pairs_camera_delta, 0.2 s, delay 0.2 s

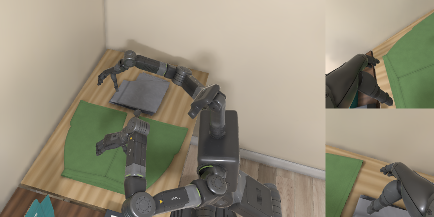R -309 -125 1912, -17 87 47, -90 -33 27, 96, tips 15 -12 123, 21 106 124, 4 106 125, -13 107 122, -28 104 102. L -212 181 1456, -8 68 73, 99 14 -2, 96, tips 15 12 123, 21 -106 124, 4 -106 125, -13 -107 122, -28 -104 102. Base. Camera 1424, 9 -68 -73

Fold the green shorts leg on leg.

R: position x=-66 y=+33 z=-54 rotation rx=+11.1 ry=-2.1 rz=-6.8 | L: position x=+0 y=+0 z=+0 rotation rx=+0.1 ry=+0.0 rz=+0.1 | base forward=+0 left=+0 turn_left=+0.0
